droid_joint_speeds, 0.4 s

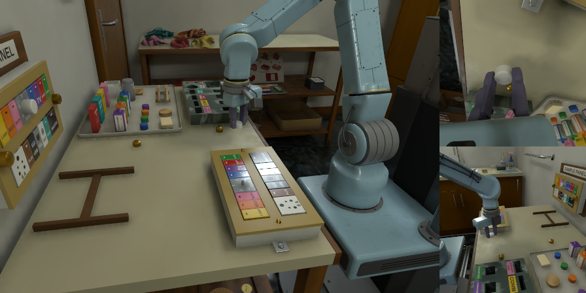R joints -96 -21 -97 124 -44 66 57, 397 -91 66, 0 0 -100, 87 49 -1, 23. Torso joints 321. Camera 576 600 388, -17 -86 -48, -98 19 2

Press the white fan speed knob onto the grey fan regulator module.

[-0.65, 0.08, -0.11, -0.08, 0.10, 0.04, 0.44, 0.81, 0.000]
